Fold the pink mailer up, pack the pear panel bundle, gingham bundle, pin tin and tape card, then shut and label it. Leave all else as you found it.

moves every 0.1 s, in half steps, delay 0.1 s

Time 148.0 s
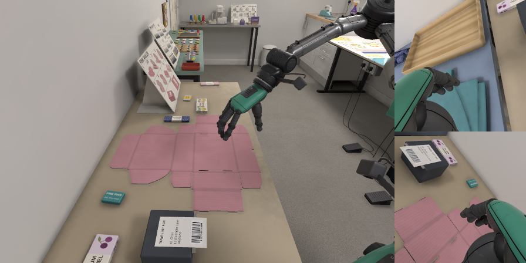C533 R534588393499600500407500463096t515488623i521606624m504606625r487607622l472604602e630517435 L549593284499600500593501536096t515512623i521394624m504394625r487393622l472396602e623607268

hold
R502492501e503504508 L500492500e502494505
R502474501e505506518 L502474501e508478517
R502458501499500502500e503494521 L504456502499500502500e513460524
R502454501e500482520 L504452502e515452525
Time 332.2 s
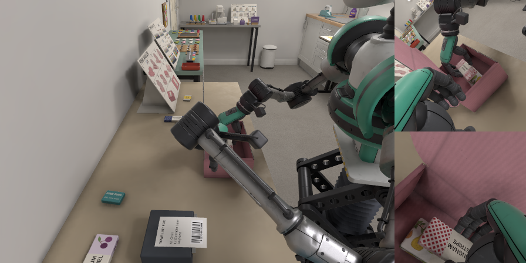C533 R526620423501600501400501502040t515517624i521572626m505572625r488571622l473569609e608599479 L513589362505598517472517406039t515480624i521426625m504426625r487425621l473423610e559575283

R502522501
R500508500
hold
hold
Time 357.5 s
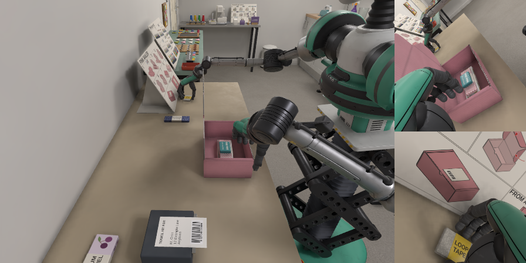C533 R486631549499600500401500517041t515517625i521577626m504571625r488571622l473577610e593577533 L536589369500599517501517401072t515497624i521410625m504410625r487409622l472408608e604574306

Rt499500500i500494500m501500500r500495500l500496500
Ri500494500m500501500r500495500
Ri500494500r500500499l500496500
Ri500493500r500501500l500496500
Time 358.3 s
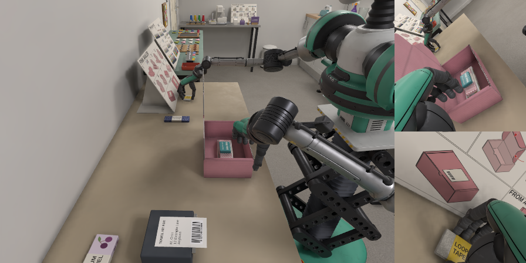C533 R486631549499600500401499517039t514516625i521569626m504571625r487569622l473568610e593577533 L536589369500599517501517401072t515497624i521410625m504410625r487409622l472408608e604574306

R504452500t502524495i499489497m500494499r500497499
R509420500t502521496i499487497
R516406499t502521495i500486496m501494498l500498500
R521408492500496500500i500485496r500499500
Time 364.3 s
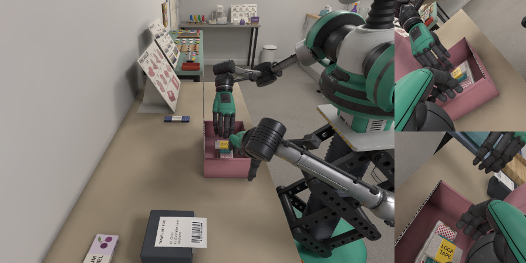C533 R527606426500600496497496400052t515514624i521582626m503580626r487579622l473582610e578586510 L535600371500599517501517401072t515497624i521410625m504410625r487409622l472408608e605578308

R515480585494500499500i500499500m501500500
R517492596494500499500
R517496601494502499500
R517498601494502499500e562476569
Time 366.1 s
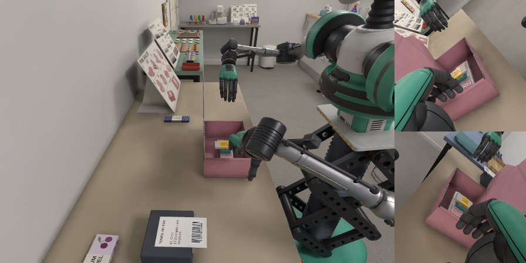C533 R537600481499598483494483402052t515513624i521581626m504580626r487581622l473583610e611571544 L535600371500599517501517401072t515497624i521410625m504410625r487409622l472408608e605578308

hold
hold
B498502498
B491506494
L504498497 B481512488
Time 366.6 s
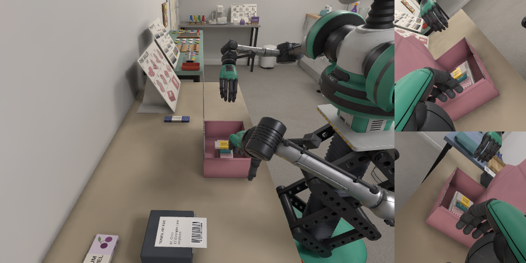C533 R538600481499598483493483402052t515513624i521581626m504580626r487581622l473583610e612571544 L535600371500599517501517401072t515497624i521410625m504410625r487409622l472408608e605578308

B472518481
B465524476
B460528472
R501498498 B457530469
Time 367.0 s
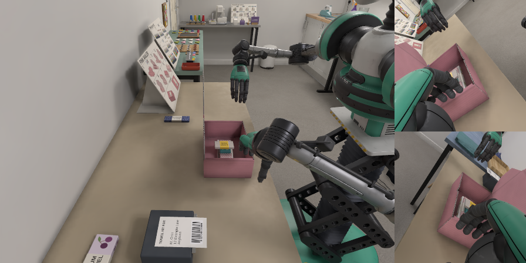C533 R552600479499598483488483402052t515513624i521581626m504580626r487581622l473583610e629571537 L543600369501599517496517402072t515497624i521410625m504410625r487409622l472408608e610578302

B456530469
B458529470
B461527473
B467523477
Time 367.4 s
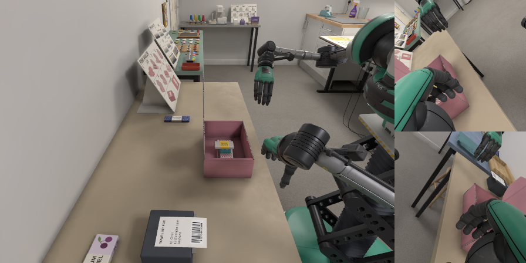C533 R575600473497598483480483404052t515513624i521581626m504580626r487581622l473583610e657571524 L557600364502599517487517402072t515497624i521410625m504410625r487409622l472408608e617578291

B475517482
B484511489
hold
hold
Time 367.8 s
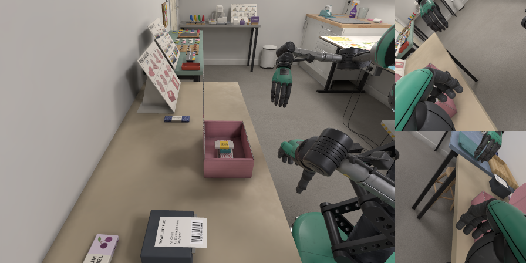C533 R589600467496599483474483405052t515513624i521581626m504580626r487581622l473583610e674571515 L565600360503599517482517403072t515497624i521410625m504410625r487409622l472408608e621578284

hold
hold
hold
hold
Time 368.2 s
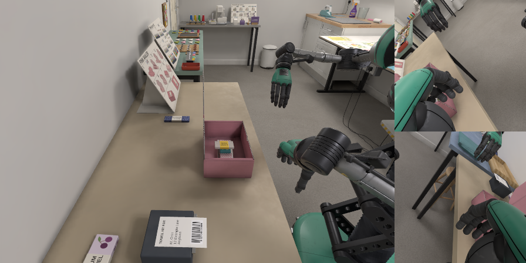C533 R589600468496598483474483405052t515513624i521581626m504580626r487581622l473583610e674571515 L564600360503599516482517403072t515497624i521410625m504410625r487409622l472408608e621578284

hold
hold
R468478487498514504500t500503501i500497500m500496500r500496500l500499500
R438456473497528507500t500505501i500495500m500494500r500495500l500497500
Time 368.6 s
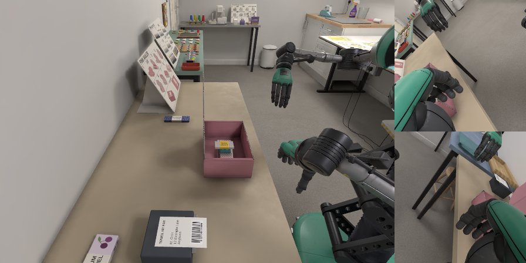C533 R589600468496598483474483405052t515513624i521581626m504580626r487581622l473583610e674571515 L564600360503599517482517403072t515497624i521410625m504410625r487409622l472408608e621578284

R426446465496532509500t500505500i500495500r500495500
R425446467495534511500t500504499m500498499l500495499
R425448467495534511500t501513498i500493499m500496499
R427448468493534510500t500501500i500499500m499500500
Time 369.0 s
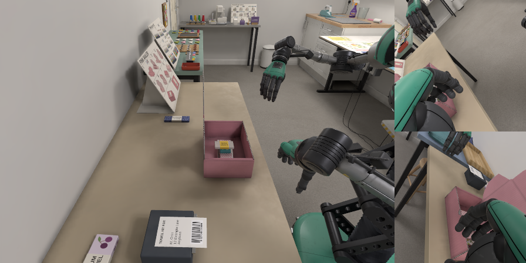C533 R574590462486598482455478413041t515519624i521576626m504574626r487575622l473579610e665574512 L564600360503599517482517403072t515497624i521410625m504410625r487409622l472408608e621578284

R426446465493534510500
R426446465495534511500m500502500
R426448465495534511500
R425448467495534511500
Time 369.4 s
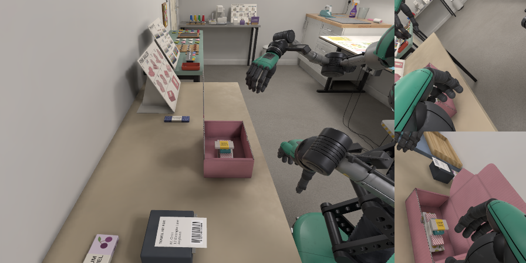C533 R558579455476596483437471428039t515520624i521574626m504574625r487575622l473577609e653575509 L564600360503599517482517403072t515497624i521410625m504410625r487409622l472408608e621578284

R425448467495534511500
R426446465495534511500
R426446465497534512500
R424446464497534512500
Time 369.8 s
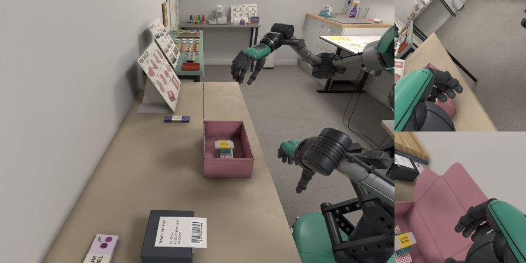C533 R541568448466593487424464446040t515520624i521574626m504575625r487575622l473577609e639574502 L564600360503599517482517403072t515497624i521410625m504410625r487409622l472408608e621578284

R424448464495534511500
R424448464495534511500
R426448465495536511500
R427452468495534511500
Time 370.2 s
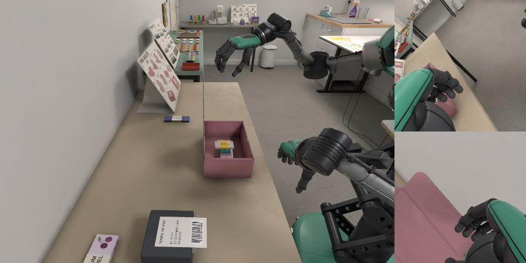C533 R525556441457590493416457467040t515520624i521574626m504575625r487575622l473577609e625570491 L564600360503599517482517403072t515497624i521410625m504410625r487409622l472408608e621578284

R434470471497528507500
R444494478499520502500
R459524489500512496500
R472548498502506492500
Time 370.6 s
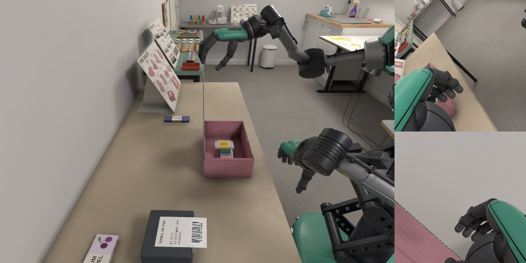C533 R510550435453588500413453486040t515520624i521574626m504575625r487575622l473577609e614564479 L564600360503599517482517403072t515497624i521410625m504410625r487409622l472408608e621578284

R481556502500502491500
R488550501500500491500
R496530500
R500510500
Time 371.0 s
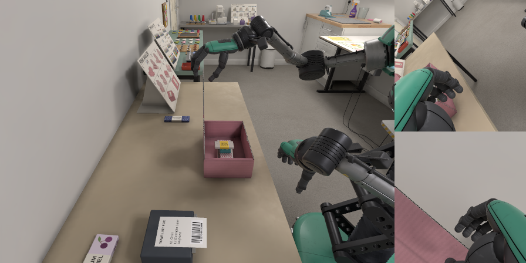C533 R506560435459591501410459488040t515520624i521574626m504575625r487575622l473577609e613566476 L564600360503599517482517403072t515497624i521410625m504410625r487409622l472408608e621578284

hold
hold
Rt500503500i500496500m500498500r500497500l500496500
Rt500506500i500494500m500496500r500494500l500494500
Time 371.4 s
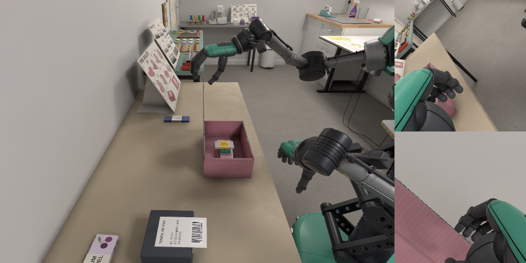C533 R506562435459591501409460488040t515520624i521574626m504575625r487575622l473577609e613566476 L564600360503599517482517403072t515497624i521410625m504410625r487409622l472408608e621578284

Ri500494500m500496500l500494500
Rt500505500i500494500m500496500r500494500l500494500
Rt500504500i500494500m500496500r500494500l500495500
Rt500504500i500494500m500496500r500494500l500495500
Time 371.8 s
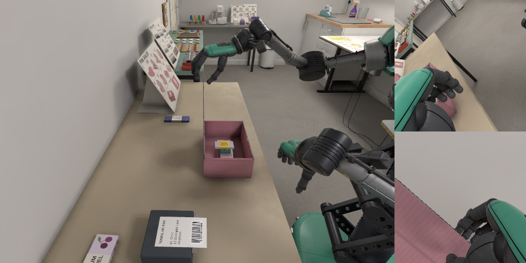C533 R506562435459591501409460488027t515526624i521567626m504570625r487568622l473569609e613566476 L564600360503599517482517403072t515497624i521410625m504410625r487409622l472408608e621578284

Rt500504500i500494500m500496500r500494500l500496500
Rt500505500i500494500m500496500r500494500l500496500
Ri500494500m500496501r500494500l500496500
Rt500505500i500493500m500496501r500494500l500496500
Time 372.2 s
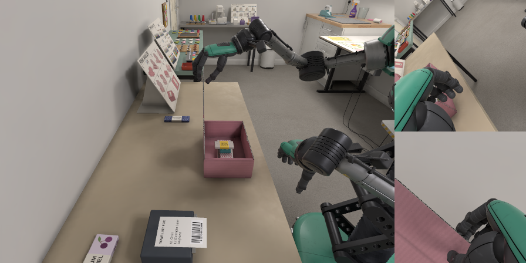C533 R506562435459591501409460488016t515531625i521559626m504565625r487560622l473564609e613566476 L564600360503599517482517403072t515497624i521410625m504410625r487409622l472408608e621578284

Rt500505500i500493500m500495500r500494500l500496500
Rt500505500i500494500m500494500r500494500l500496500
Rt500505500i500497499m500494499l500496500
Rt500501500m500494500l500496500
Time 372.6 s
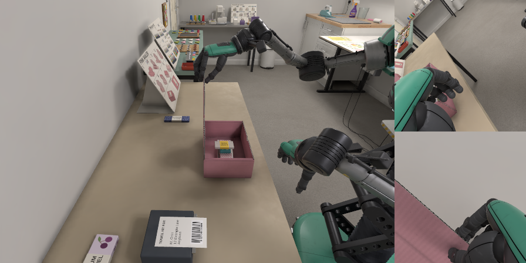C533 R506562435459591501409460488007t515534625i521555627m504559626r487553622l472559609e613566476 L564600360503599517482517403072t515497624i521410625m504410625r487409622l472408608e621578284

Rt500501499m500494500l500496500
Rm500495500l500496500
Rt500510497i500494498m500500499r500495500l500493500
Rt501518495i500492497m500500498
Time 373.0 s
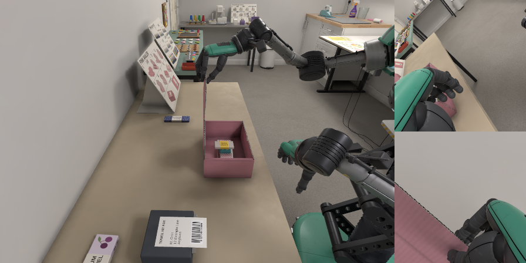C533 R506562435459591501409460488005t515532625i521551626m504552626r487551622l472554609e613566476 L564600360503599517482517403072t515497624i521410625m504410625r487409622l472408608e621578284

Rt502525492i499489496m500499498
Rt502525492i499489496
Rm500498499r501497498
Rt502522492l501499500
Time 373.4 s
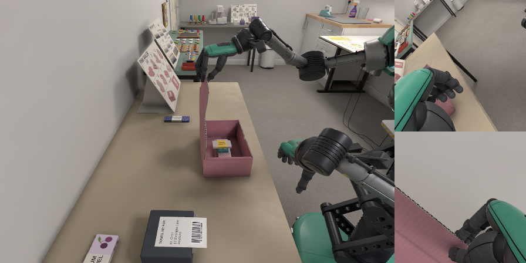C533 R506562435460592501409460488000t515535625i521549625m504551623r487548623l472550609e613566476 L564600360503599517482517403072t515497624i521410625m504410625r487409622l472408608e621578284

hold
hold
hold
hold
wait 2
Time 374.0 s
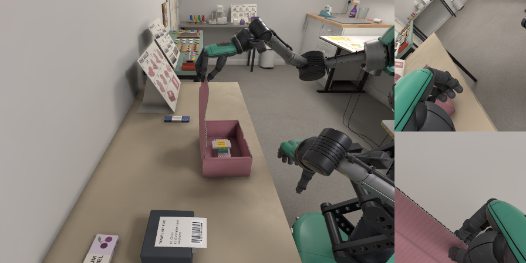C533 R506562435460591501409460488000t515535625i522549625m504551623r487548622l472549609e613566476 L564600360503599517482517403072t515497624i521410625m504410625r487409622l472408608e621578284

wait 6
R502500501r501496498l501498499
R511506501499500515500
R522512499500500529500
R527518499500500533500
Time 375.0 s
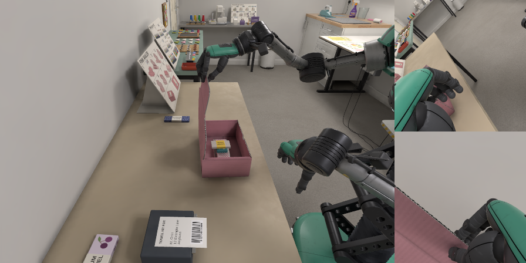C533 R507562435453588501412454488000t515536625i522549625m504551623r487548622l472549609e614568477 L564600360503599517482517403072t515497624i521410625m504410625r487409622l472408608e621578284

R525520499500500533500
R521524499500500533500e547552522
R519528498500500533500e549552514
R519532498502500534500e551558504
